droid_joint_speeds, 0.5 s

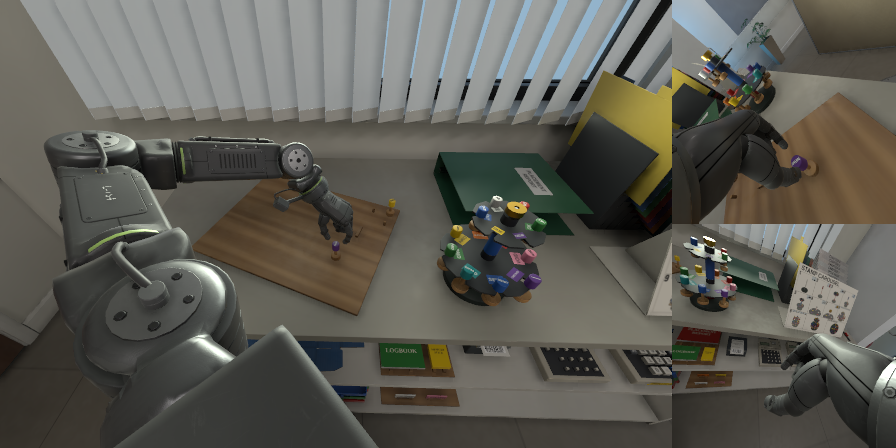R joints 82 93 -76 126 94 -55 24, 423 -299 203, -7 26 -96, 97 25 0, 26, tips 13 13 104, 13 66 106, 5 37 62, -8 34 56, -18 33 50. L joints 83 95 -99 109 118 -52 -60, 388 388 80, 0 0 -100, -51 86 0, 17, tips 12 -19 104, 12 -60 105, 6 -36 62, -8 -34 55, -18 -33 50. Torso joints 641. Base. Head 49 45. Camera 105 62 554, 46 54 -70, 76 -65 0

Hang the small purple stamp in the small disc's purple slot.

[0.00, 0.00, 0.00, 0.00, 0.00, 0.00, 0.00, 0.68, 0.000, 0.000, 0.000, 0.000, 0.000, 0.000, 0.000, 0.000, 0.000, 0.000, 0.000, 0.000, 0.000, 0.000, 0.000, -0.04, -0.03, -0.03, -0.02, 0.01, 0.07, -0.04, 0.92, 0.000, -0.011, 0.000, 0.003, 0.015, 0.000, 0.000, 0.000, 0.000, 0.000, 0.000, 0.000, 0.000, 0.000, 0.000, 0.000, 0.000, 0.000, 0.000, 0.00, 0.00]
